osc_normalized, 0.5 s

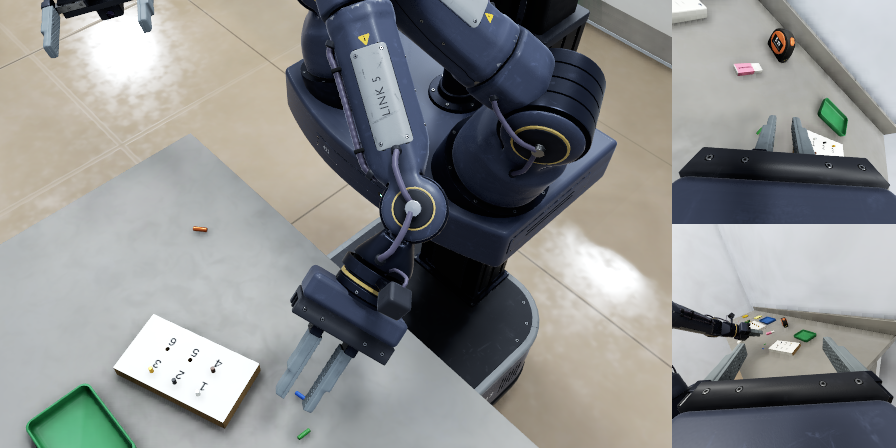R 410 -235 227, 53 84 -7, 82 -53 -20, 110. L 496 236 85, 81 10 -58, 42 -79 45, 22. Camera 681 494 777, -41 -45 -79, -74 67 0

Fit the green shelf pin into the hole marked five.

[0.000, 0.000, 0.000, 0.000, 0.000, 0.000, -1.00, -0.023, 0.063, -0.173, 0.408, -0.060, -0.402, 0.60]
